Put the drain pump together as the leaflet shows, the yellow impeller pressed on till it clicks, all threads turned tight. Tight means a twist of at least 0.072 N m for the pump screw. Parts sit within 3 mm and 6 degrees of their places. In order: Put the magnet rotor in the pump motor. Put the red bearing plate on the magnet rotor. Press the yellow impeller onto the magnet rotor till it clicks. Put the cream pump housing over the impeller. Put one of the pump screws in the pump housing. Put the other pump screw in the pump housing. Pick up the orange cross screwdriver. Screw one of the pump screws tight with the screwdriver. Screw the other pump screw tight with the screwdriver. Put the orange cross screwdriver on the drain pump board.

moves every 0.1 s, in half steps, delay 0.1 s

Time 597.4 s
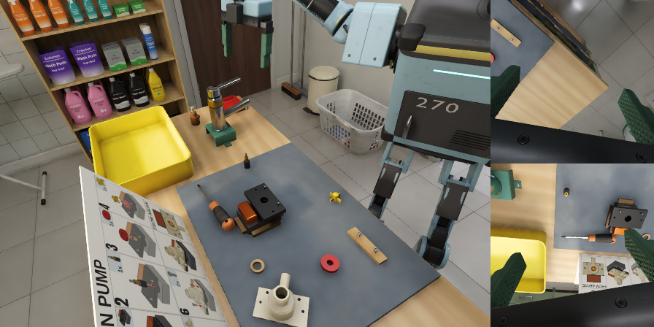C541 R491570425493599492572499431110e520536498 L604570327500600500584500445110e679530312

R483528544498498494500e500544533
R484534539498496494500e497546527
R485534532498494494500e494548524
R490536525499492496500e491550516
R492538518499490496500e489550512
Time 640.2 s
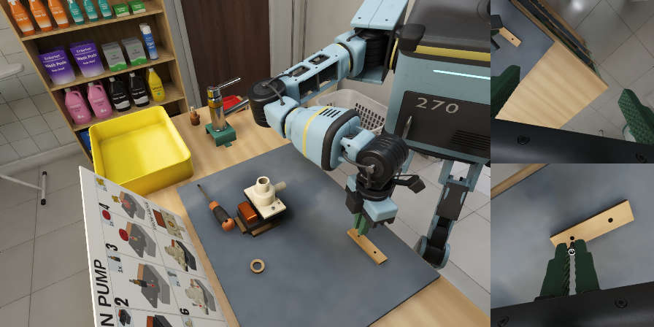C541 R554641351499600500529500404008e505590412 L604570327500600500584500445110e679530312

R500384500500448500500e496434490
R494390505501446499500e498436494
R477410513501446499500
R452436524500448500500
R426466537501448501500
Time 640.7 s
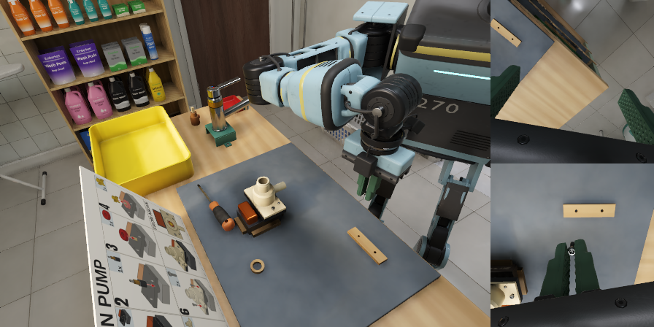C541 R548614354500600499572500430008e502576415 L604570327500600500584500445110e679531312

R407486546501446501500
R396496552500446500500
R393500555500448500500e473500599
R395502553501448501500
R396500552500446503500
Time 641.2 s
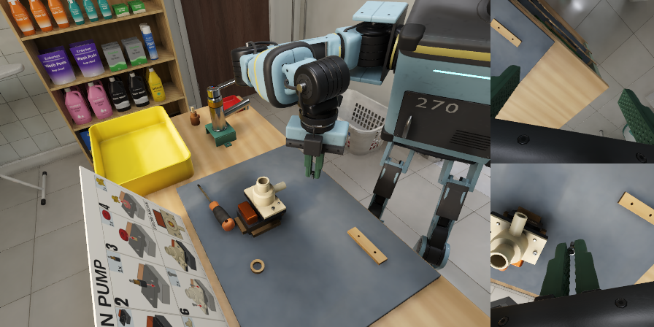C541 R518613370500600500598500479008e495576439 L604570327500600500584500445110e679530312

R395500553500446503500
R396504552501446501500
R414522545501446501500
R433544533499446501500
R462576518499446501500
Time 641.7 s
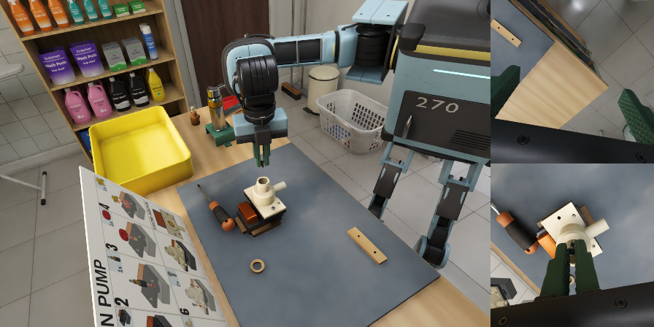C541 R496617381501600499597500524008e494578457 L604570327500600500584500445110e679530312

R487594506501450501500e502520517
R499564501501470501500
R500518500499490501500
hold
hold
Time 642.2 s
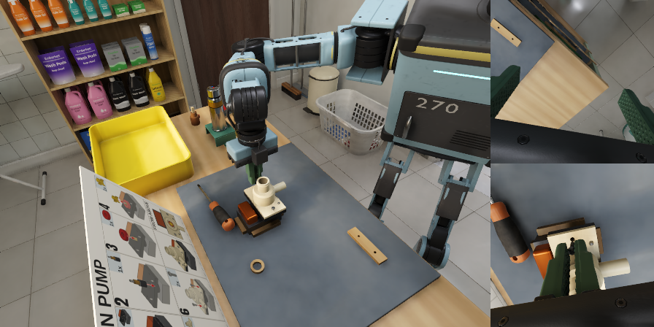C541 R494630382500600499588500547008e494581459 L604569327500600500584500445110e679530312

R500510497
R502520496
R502520496
R500514500
R500508500
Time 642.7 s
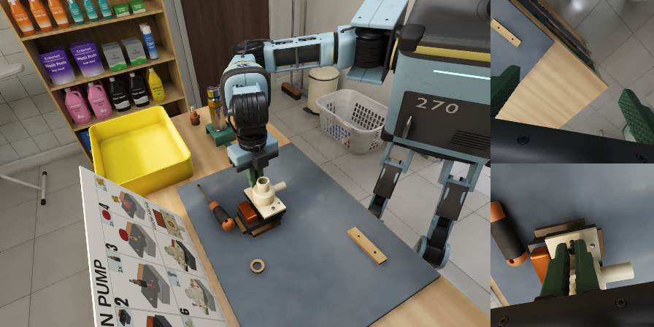C541 R494634381500600499588500547008e494582459 L604570327500600500584500445110e679531312

hold
hold
hold
R500504500
R500510500
R500514500
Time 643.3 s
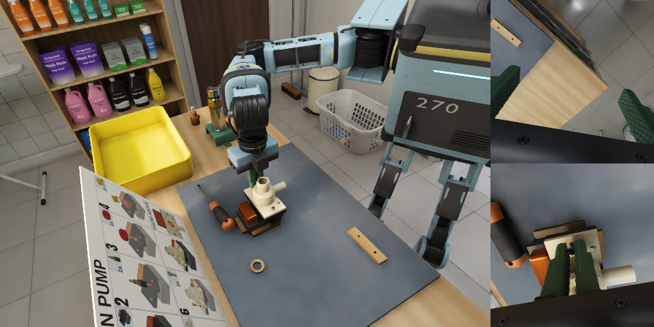C541 R494636381500600499588500547008e494583459 L604570327500600500584500445110e679531312

R500512500
hold
hold
R500502500500500500510
R500502500500500500506
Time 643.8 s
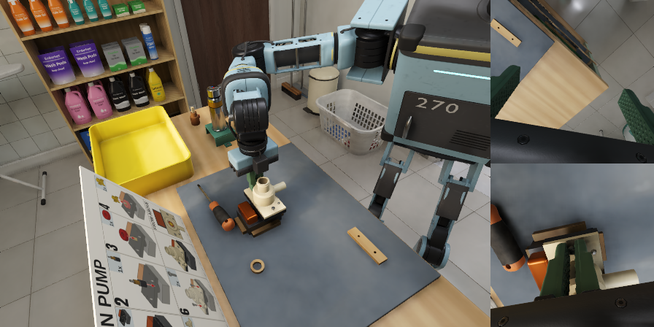C541 R494637381500600500588500547008e494583459 L604570327500600500584500445110e679531312

hold
hold
hold
hold
R500484500
R500460500500500500532
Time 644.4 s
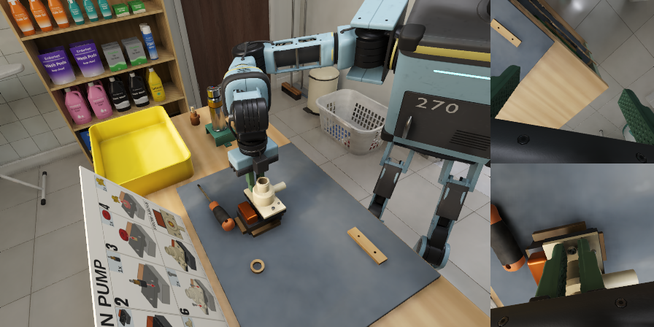C541 R494634381500600500588500547015e494583459 L604570327500600500584500445110e679531312

R496434498
R488422492500498500500
R464442478500496500500
R438470464500496500500
R422494454500496500500e499490445
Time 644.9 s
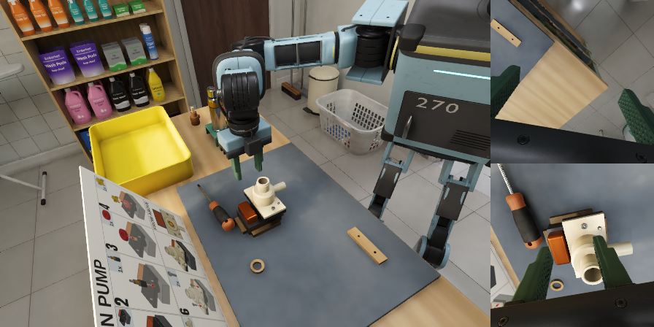C541 R487620377500600499587500548046e494579453 L604570327500600500584500445110e679531312

R421508453500496500500
R436528464
R457554476501496501500
R478578487
R490588495499498501500
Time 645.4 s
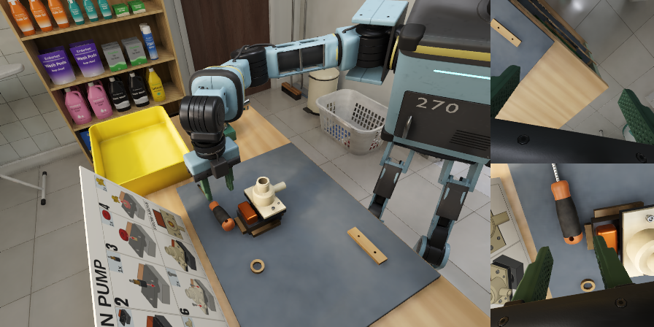C541 R472631368501600500586499551046e495582441 L604570327500600500584500445110e679530312

R497560500499498501500
hold
R500502500
hold
hold
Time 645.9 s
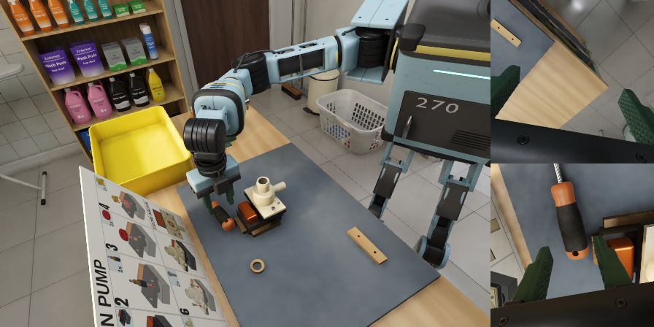C541 R472639368500600500585500552046e495585442 L604570327500600500584500445110e679530312

hold
R503514500500498500495
R504528499
R503540500
R500544500
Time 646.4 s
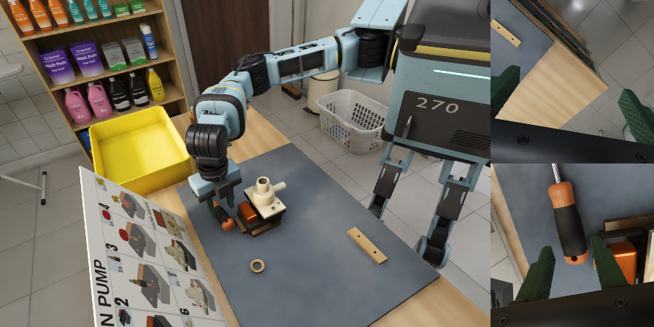C541 R472644368500600500585500553041e495587442 L604570327500600500584500445110e679530312

R500544500
R500542500
R500526500
hold
hold
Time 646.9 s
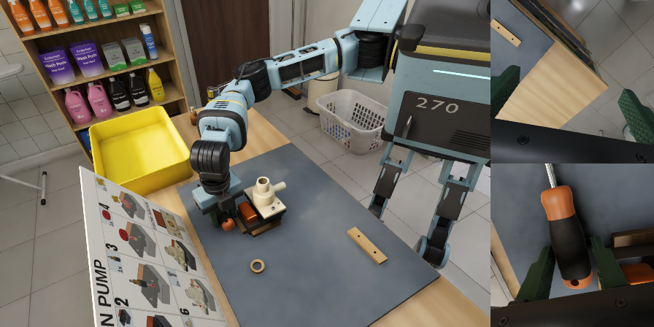C541 R472652368500600500585500553041e496591441 L604570327500600500584500445110e679530312

R500500500500500500460
R500500500e499492501
hold
hold
hold
hold
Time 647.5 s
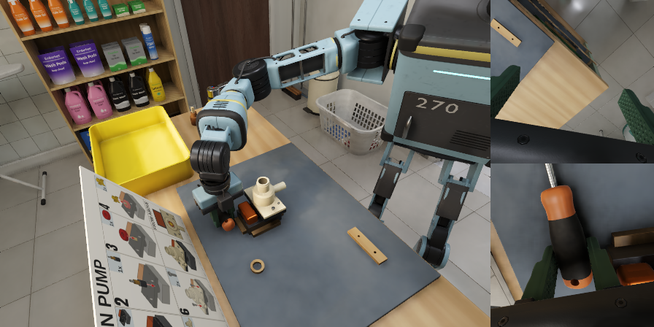C541 R472653368501600500585500553033e495590441 L604570327500600500584500445110e679531312

R499462501497500500500
R500426506493504498500
R507414523477518489500
R516420542459530478500
R524422554446532476500
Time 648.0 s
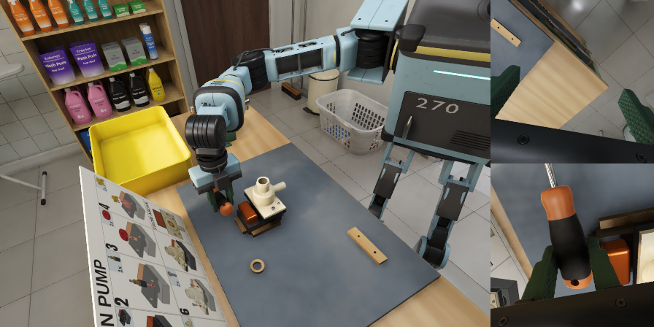C541 R474636372507598481591501542033e494585456 L604570327500600500584500445110e679531312

R532422554443530478500
R537420553437528481500
R537422550433528482500
R531432544430526485500
R523442541433522490500e573452606
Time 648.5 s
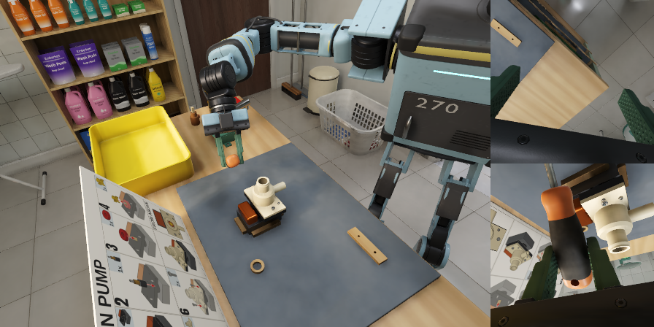C541 R483616386510568427599501515033e508572497 L604570327500600500584500445110e679531312

R515460535444520494500e563480580
R508480527456516496500
R507490523463514498500
R507490523466514501500
R509492522469512501500
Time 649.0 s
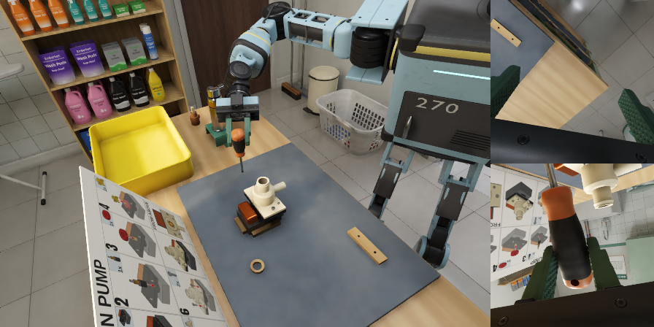C541 R486609394498531405600501498033e522574513 L604570327500600500584500445110e679531312

R507498517472510501500
R508502515474508501500
R508504515474508501500
R506504516474508501500
R508502515474508501500
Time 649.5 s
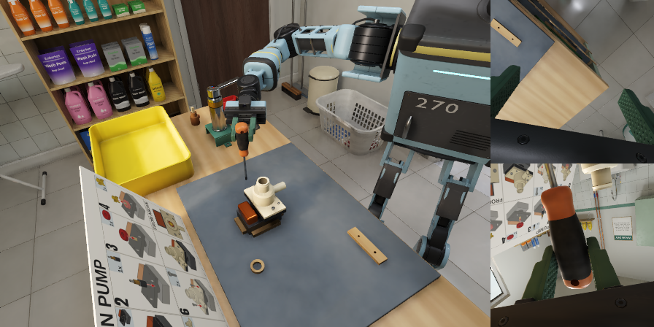C541 R488609398489506401599501489033e533596519 L604570327500600500584500445110e679531312

R508504512480506502500
R505512506490502501500e529550496
R501518501e516532494
R499520501
R499516501
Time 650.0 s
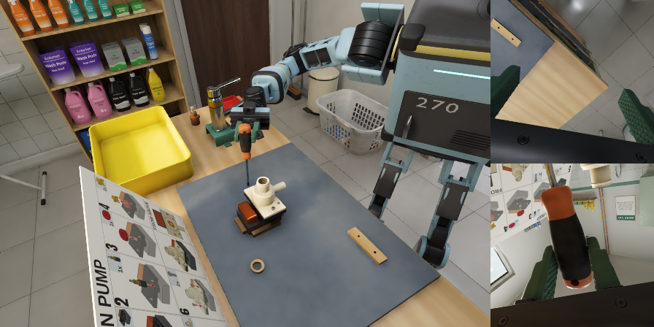C541 R489612400486496401599500486033e541609518 L604569327500600500584500445110e679530312

R500512500
hold
hold
R497510500501500499507
R497508500e504508499
hold
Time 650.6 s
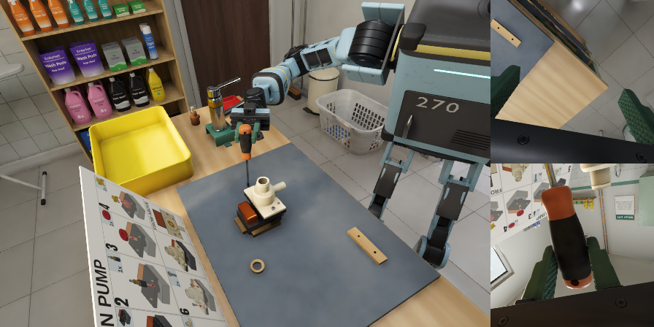C541 R489612400487495401599501486033e541611517 L604570327500600500584500445110e679530312

R497508500504502499500
R497508500519502497500
R497510500533500495500e462410518
R497510497539500495500e455392513
R497510497536500495500e456394502
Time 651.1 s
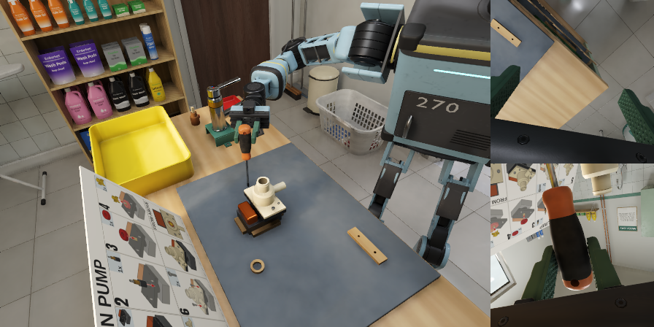C541 R489612400486511402599500486034e535596520 L604570327500600500584500445110e679530312

R497508497533500498500e462396496 Le500500500
R499508499530500497500e468400491
R499508499530500497500e470404484
R500508497533500498507e472412477
R500508497534500496500e473426473
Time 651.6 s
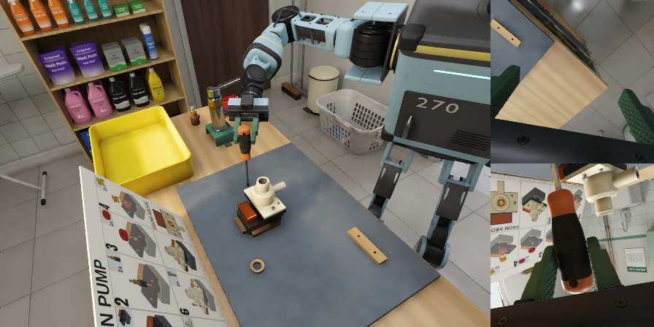C541 R489614399488542410599500486034e527571517 L604570327500600500584500445110e679531312

R500508497534500496500e476444473
R500508497534500496500e476462473
R501510499543500494500e468478464
R500510500554500492500e457496458
R500512500561502491500
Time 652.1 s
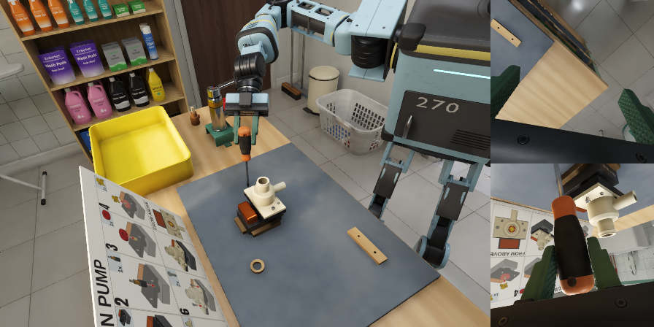C541 R489615399490569428599500487034e518562509 L604570327500600500584500445110e679530312

R499510501561502491500
R499510501560502492500
R501510501559502491507
R503510500559500491500
R503508500559500491507e450568381
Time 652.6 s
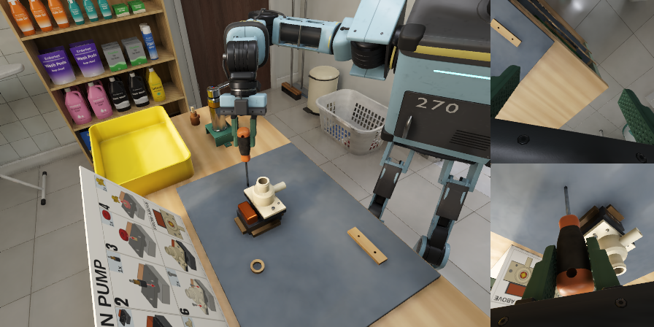C541 R489616400496597476599500486032e501578485 L604570327500600500584500445110e679530312

R506508500542500492500
R506506500520498495500
hold
hold
R503486500500500497490
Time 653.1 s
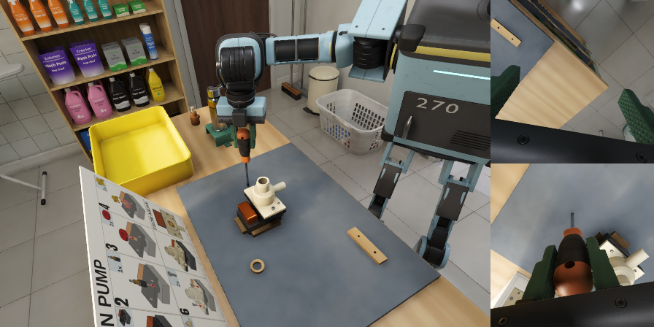C541 R489616400499600499599501486032e497583474 L604569327500600500584500445110e679531312

R501468499500492497500
R502460493499460499500
R505464490500428500500
R505466488500412500500
R503466489500410500500e495484483
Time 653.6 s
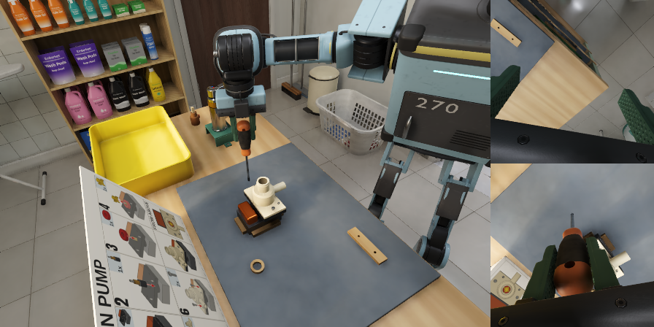C541 R489608398500600499597500523032e496582469 L604570327500600500584500445110e679531312

R503466489499410499500e496472490
R505466490497410500500e496474487
R505468490497410500500e496478487
R503468489499408499500e497474484
R503468489500410500500e498470489
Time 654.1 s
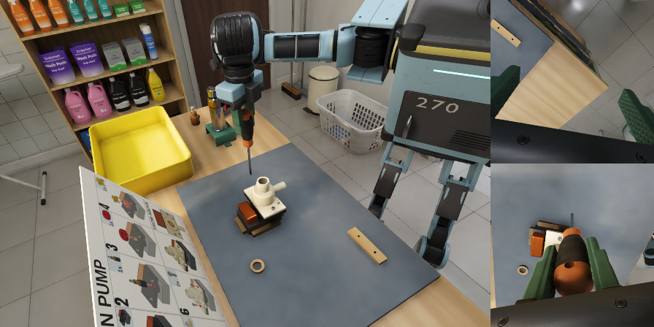C541 R490599396502600499546500589032e495575466 L604570327500600500584500445110e679530312

R503468489499410501500e498470486
R505478482499410499500e498476483
R506488476499408499500e497478476
R507494469500408500500e497478470
R509498468500410500500e497482470
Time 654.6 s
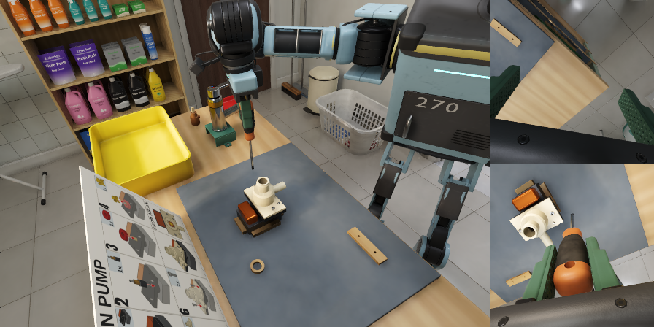C541 R492593391503600501461500592032e495569460 L604570327500600500584500445110e679531312

R510498467500410500500e497478470
R509502468500410500500e499482469
R508500466500408500500e498490464
R506500468500416500500e499494466
R504500480500448500500
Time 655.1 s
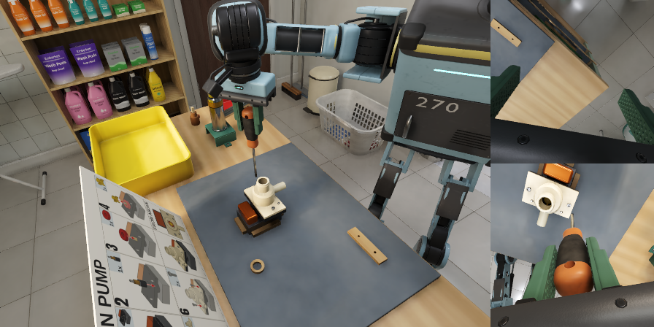C541 R494593381502600504405500531032e494565451 L604570327500600500584500445110e679530312

hold
R501500501500498500500
hold
R500500500500506500500
R494504500500534500500
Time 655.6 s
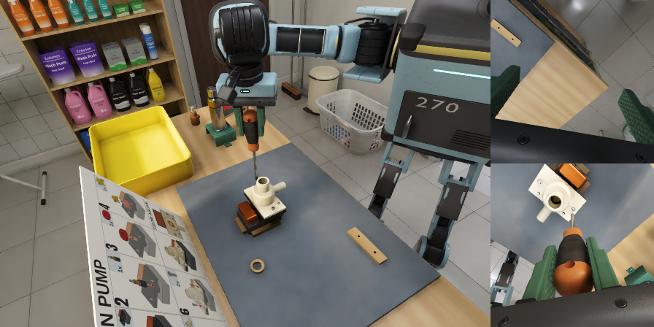C541 R494593380501600504401500517032e494565450 L604570327500600500584500445110e679530312

R490508501501564499500
R490514504501578499500
R494520502500574500500e498500515
R499522501500546500500e501502513
R500518503500524500500
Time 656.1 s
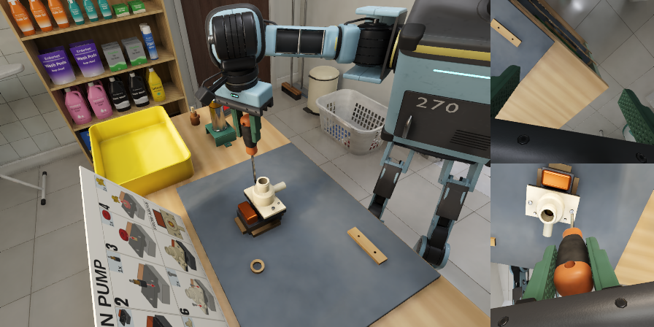C541 R492597380504600503427500568032e494566452 L604570327500600500584500445110e679531312

R498512504500550500500
R497504505500590500500
R498504507501608499500
R500504506501612499500e500500518
R501504507501612499500
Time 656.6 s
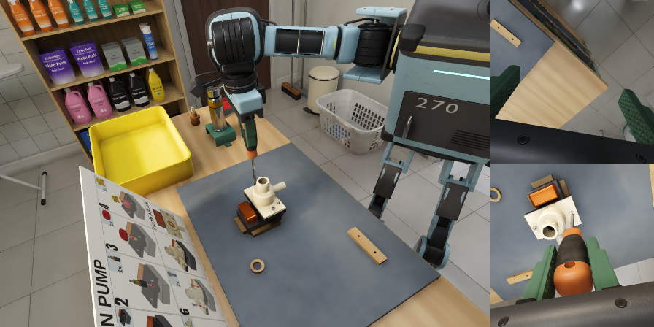C541 R492598382505600500499501600032e494567456 L604570327500600500584500445110e679530312

R502504506501614499500
R504504504500612500500e499496517
R504504504500610500500
R505504503499610499500
R504504502499610499500
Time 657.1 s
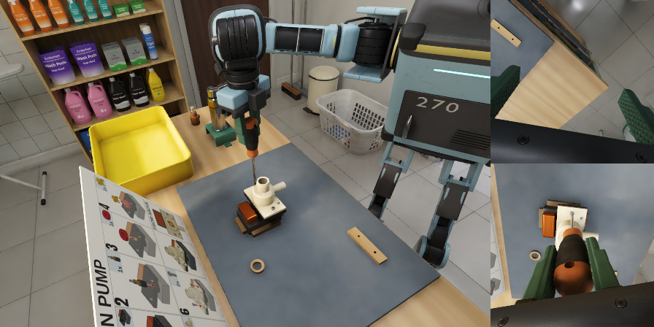C541 R493598383502600496581501558032e495566460 L604570327500600500584500445110e679530312

R504504499499608499500e502494506 Le499500501
R506504498500608500500
R506504498500606500500
R504504496499606499500
R503504495499608499500e502492493
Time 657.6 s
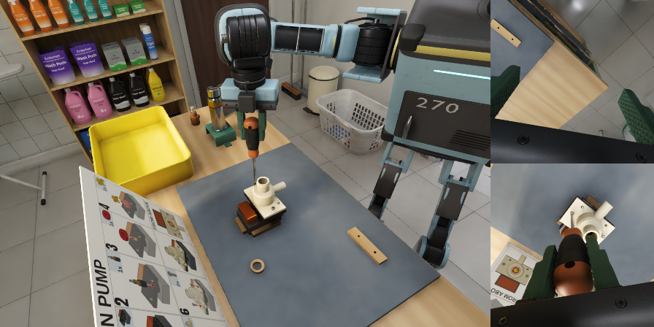C541 R495598383498600496592500461032e495565459 L604570327500600500584500445110e679530312

R503504495500610500500
R502504493500612500500
R502504493500612500500
R499504493500614500500e501492489
R498504494500614500500
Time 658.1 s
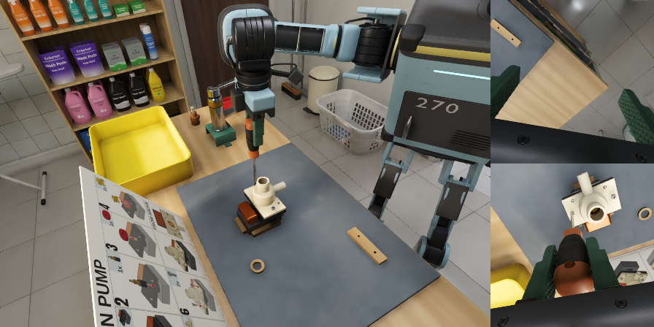C541 R496598381496600500500500400032e495563456 L604569327500600500584500445110e679530312

R496504493500612500500
R495504494500612500500e501494486
R493504495500612500500e500494492
R495504497500612500500e500498494
R496498498500572500500
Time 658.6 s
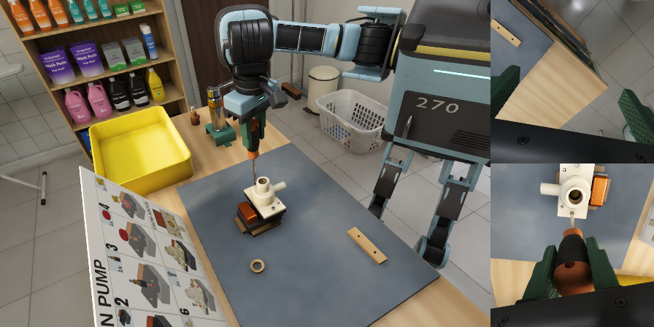C541 R495598380498600504418501443032e495562453 L604570327500600500584500445110e679530312

R499488501500516500500
R501476501500458500500
R505468503501414501500e503486500
R505476503500392503500
R505490506500388500500
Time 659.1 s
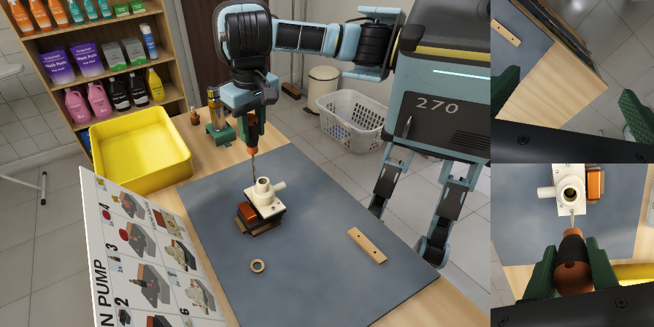C541 R495593380496600503433500426032e495560453 L604570327500600500584500445110e679531312

R502498506500388500500
R501500507500388500500e499506514
R501500507501386501500
R500500506500388500500
R497500505500388500500e501504513
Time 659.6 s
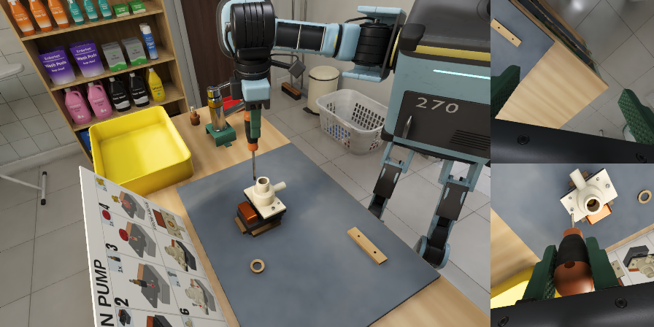C541 R496593382495600499534500406032e495563456 L604570327500600500584500445110e679530312

R497500505500386500500
R496498504500388503500
R493498504500392503500
R494500502500392500500e501500507
R494500502500392500500
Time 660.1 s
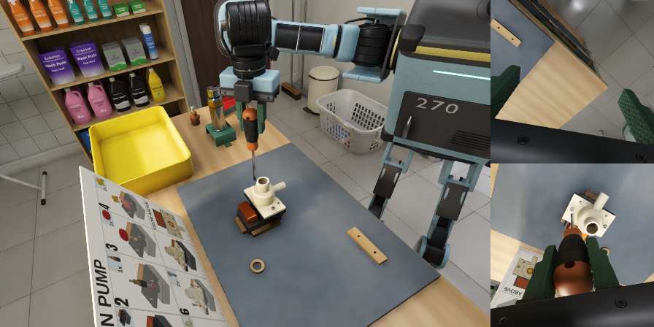C541 R494593383499600495599500483032e495564459 L604570327500600500584500445110e679530312

R494500500501392501500
R493500498501392501500
R495500497499392501500
R496500496499388501500e500500492
R496500496500388500500
